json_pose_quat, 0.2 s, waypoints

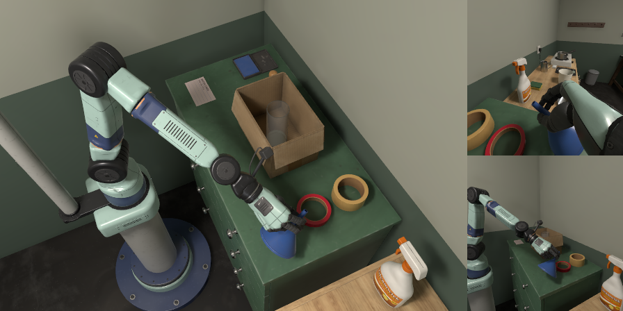R 434 -442 1032, 60 -16 -78, -1 -98 20, 12, tips 16 34 124, 24 61 125, 6 61 125, -10 42 56, -22 42 51. Camera 151 -807 2014, 18 52 -83, 91 -40 -6
{"arm": {"position": [0.434, -0.442, 1.032], "rotation": [0.095, 0.944, 0.026, 0.316], "gripper": 0.012, "thumb": [0.016, 0.034, 0.124], "index": [0.024, 0.061, 0.125], "middle": [0.006, 0.061, 0.125], "ring": [-0.010, 0.042, 0.056], "little": [-0.022, 0.042, 0.051]}}

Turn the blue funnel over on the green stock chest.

{"arm": {"position": [0.441, -0.445, 1.025], "rotation": [0.105, 0.968, 0.020, 0.225], "gripper": 0.000, "thumb": [0.017, 0.049, 0.118], "index": [0.023, 0.053, 0.122], "middle": [0.006, 0.053, 0.122], "little": [-0.021, 0.041, 0.052]}}
